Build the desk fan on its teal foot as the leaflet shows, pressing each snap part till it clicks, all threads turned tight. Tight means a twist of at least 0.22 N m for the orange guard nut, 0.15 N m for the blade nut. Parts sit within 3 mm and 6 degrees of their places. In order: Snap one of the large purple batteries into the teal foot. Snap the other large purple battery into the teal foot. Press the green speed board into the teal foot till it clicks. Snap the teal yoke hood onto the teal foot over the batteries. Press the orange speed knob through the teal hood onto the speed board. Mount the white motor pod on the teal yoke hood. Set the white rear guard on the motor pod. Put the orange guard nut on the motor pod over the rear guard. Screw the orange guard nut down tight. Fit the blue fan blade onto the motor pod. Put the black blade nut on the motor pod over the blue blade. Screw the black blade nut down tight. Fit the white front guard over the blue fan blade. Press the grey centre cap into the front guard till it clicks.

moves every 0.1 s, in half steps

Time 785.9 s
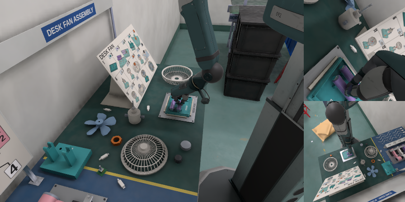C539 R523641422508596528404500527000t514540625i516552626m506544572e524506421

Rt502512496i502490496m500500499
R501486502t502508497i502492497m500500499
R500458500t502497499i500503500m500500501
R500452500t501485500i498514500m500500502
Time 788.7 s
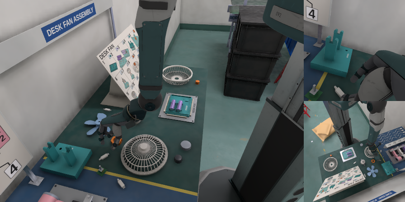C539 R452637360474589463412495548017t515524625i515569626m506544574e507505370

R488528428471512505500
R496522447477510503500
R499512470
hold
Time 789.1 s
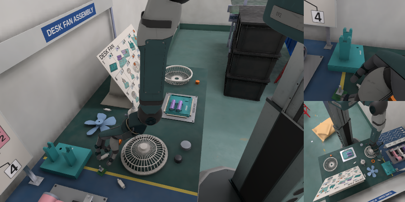C539 R451640350471583453415500553017t515524625i515569626m506544574e508512363

hold
hold
R491508482498498501500
R482516468498496501500
R487528474500496500500
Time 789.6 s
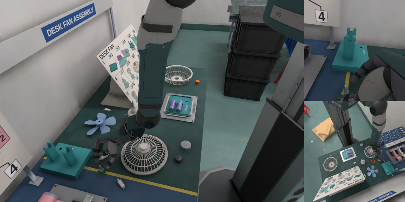C539 R449642346471583452414500552017t515524625i515569626m506544574e509515361

R494532489
R500522500
hold
hold
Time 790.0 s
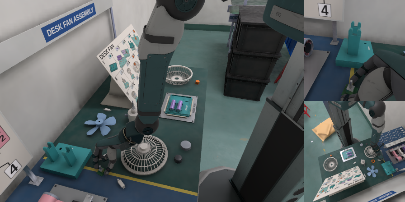C539 R448647345472583451414500551017t515524625i515569626m506544574e510519360

hold
Rt500505500i500494500
hold
R500500500t500505500i500494500
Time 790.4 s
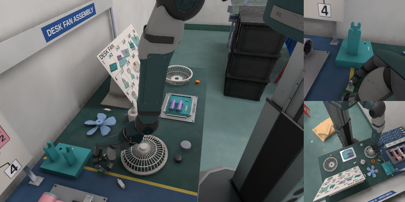C539 R448647345472583452414500551012t515528625i515565626m506544574e510519361

Rt499505500i500494500
Ri500494500
Rt500505500i501493500
Rt500505500i501493500
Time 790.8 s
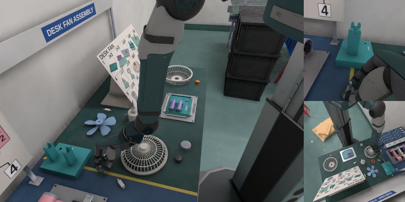C539 R448647345472583452414500551004t515532625i516559626m506544574e510519361

Rt501503499i501496499
Rt501508497i501491496m500500498
Rt501513495i502487494m500500497
Rt501514496i502487495m500500497
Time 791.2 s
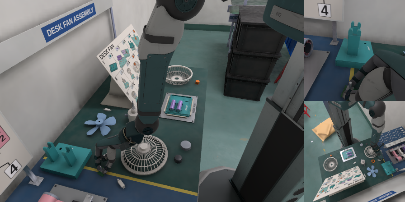C539 R448647345472583452414500551002t515533624i516557625m506544572e510519361

Rt501514496m500500497
R500492500m500500497
R500480500t502513496m500500497
R500468500
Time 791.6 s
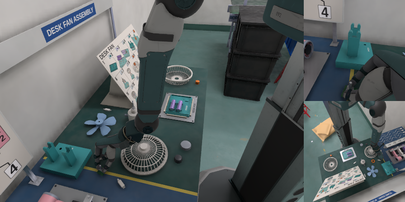C539 R448645345472583452414500551002t515534624i516557626m507544569e509517360

R502462499500500500500m500500497
R500468500
R499484498
Rm500500497
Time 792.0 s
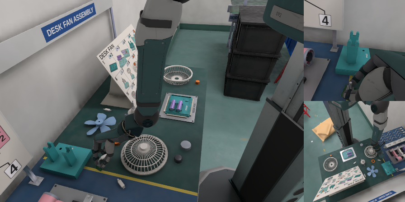C539 R448639345472583452414500551002t515534624i516557626m507544566e508511360

hold
hold
R509484521500504500500
R517466543500508500500
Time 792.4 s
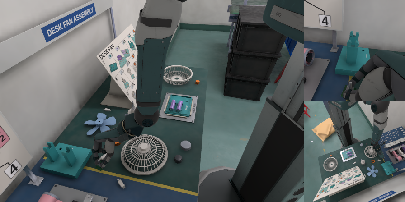C539 R449637346471583452414500552002t515534624i516557626m507544563e508509361

R522450559501510502500
R526444567501512502500
R527444568500514500500
R527446565500514500500
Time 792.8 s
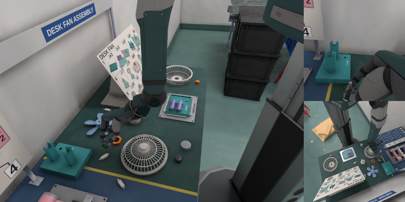C539 R454626360466583455419499559002t515534624i516557626m507544563e506497369

R521456555500512500500
R516468541502508499500
R508482522
hold
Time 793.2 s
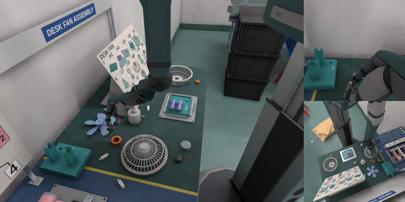C539 R457618369464583458423499564002t515534624i516557626m507544563e507489375

hold
B500500501
B501500508
B502500521
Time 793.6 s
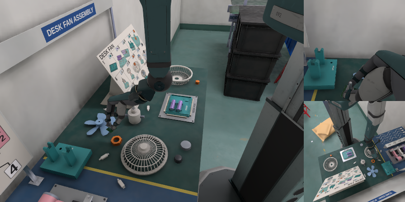C539 R457618368464583458423499563002t515534624i516557626m507544563e507489374

B503500536
R500500497 B505500549
B506500559
B506500566
